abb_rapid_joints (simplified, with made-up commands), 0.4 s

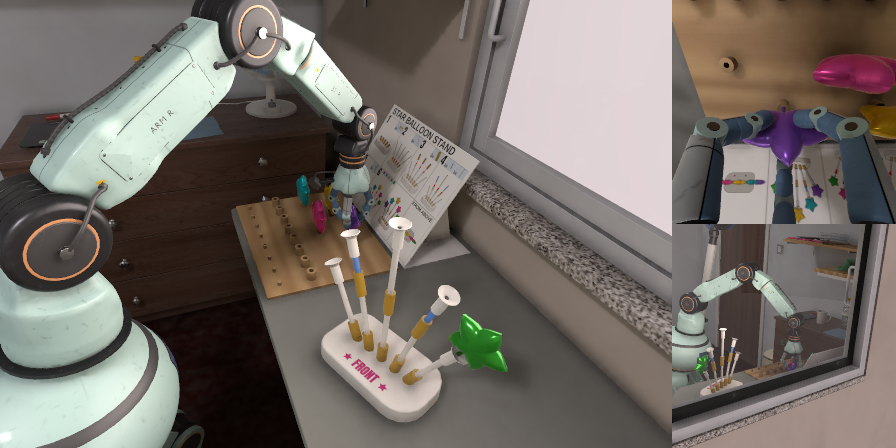R joints 4 43 81 1 47 -34, 566 -38 85, 0 0 -100, 87 49 0, 30, tips 0 -21 145, 18 9 144, -23 14 147. Torso joints 258. Base. Camera -148 -546 652, 66 51 -56, 62 -78 3
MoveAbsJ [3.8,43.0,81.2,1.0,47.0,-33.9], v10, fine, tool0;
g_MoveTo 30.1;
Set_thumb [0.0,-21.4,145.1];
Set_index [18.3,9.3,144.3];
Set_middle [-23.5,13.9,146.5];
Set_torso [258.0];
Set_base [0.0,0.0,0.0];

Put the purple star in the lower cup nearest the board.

MoveAbsJ [4.6,37.0,86.4,-2.3,48.5,-34.2], v150, fine, tool0;
g_MoveTo 15.1;
Set_thumb [0.0,-14.1,142.1];
Set_index [10.1,11.5,142.3];
Set_middle [-10.2,2.6,139.6];
Set_base [-0.1,0.0,0.0];
